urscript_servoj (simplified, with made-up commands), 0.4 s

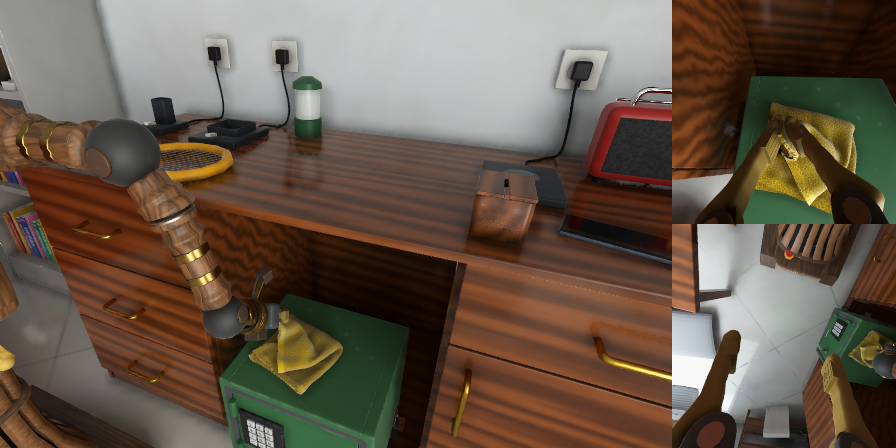R joints 118 20 74 99 115 81 -107, 427 -46 758, 0 0 -100, 0 100 0, 100. L joints 99 3 -2 80 -79 -50 -6, 480 432 474, 2 77 -63, 96 17 23, 4. Torso joints 100. Camera 821 -99 1043, -32 82 -48, 93 37 1
right: servoj([2.0622, 0.3446, 1.2903, 1.7244, 1.9998, 1.4084, -1.8621])
right: rq_move(0)
left: servoj([1.7206, 0.0481, -0.0389, 1.3941, -1.3784, -0.8699, -0.1088])
left: rq_move(245)
set_torso([0.100])

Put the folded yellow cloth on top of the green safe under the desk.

right: servoj([2.0626, 0.3444, 1.2905, 1.7235, 2.0005, 1.4093, -1.8628])
left: servoj([1.6490, 0.1599, 0.1259, 1.2159, -1.1518, -0.9706, -0.2323])
left: rq_move(255)
